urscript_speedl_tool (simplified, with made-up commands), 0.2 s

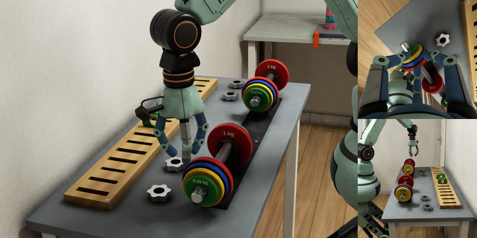R -18 474 860, 1 100 -1, -14 1 99, 33, tips 0 -26 146, 21 12 146, -21 12 146. Base. Camera 635, -3 42 91, 100 6 0

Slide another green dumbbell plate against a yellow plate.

speedl(in_tool([0.011, 0.163, -0.022, -0.04, 0.01, -1.06]), a=5)
rq_move(214)
set_thumb([0.000, -0.003, 0.003])
set_index([-0.002, -0.001, 0.002])
set_middle([0.003, -0.002, 0.002])
set_base([0.000, 0.000, 0.00])
